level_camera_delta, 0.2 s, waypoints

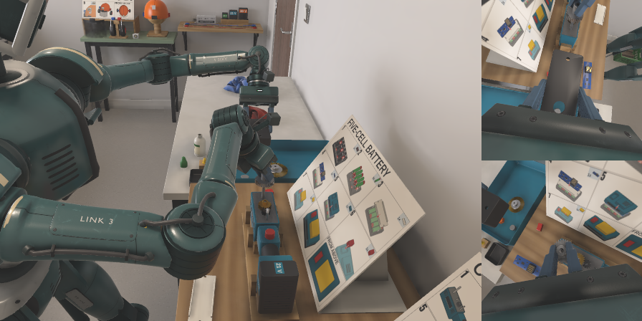R 77 492 764, 41 83 38, 68 -1 -73, 17. L 69 474 977, 2 82 -57, -100 0 -5, 57. Base. Camera 1511, 2 51 86, 100 -4 0

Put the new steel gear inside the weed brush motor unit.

R500510500500500500483 L500500500500500500490 B500500500
